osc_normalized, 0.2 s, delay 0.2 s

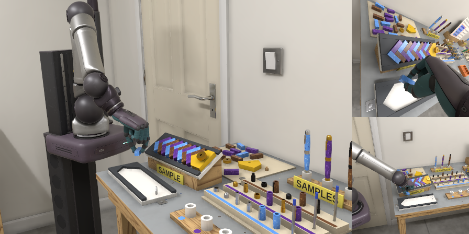R 419 -90 947, 0 0 -100, 87 50 0, 2, tips 16 36 124, 16 61 125, 7 45 63, -10 43 56, -22 42 50. Base. Camera 1246 -856 1295, -64 74 -22, 76 65 -4

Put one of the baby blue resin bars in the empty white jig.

[-0.009, -0.007, -0.009, 0.000, 0.000, 0.000, 1.00, 0.000, 0.000, 0.000, 0.000, 0.000, 0.000, 0.000, 0.000, 0.000, 0.000, 0.000, 0.000, 0.000, 0.000, 0.000, 0.000, 0.000, 0.000]
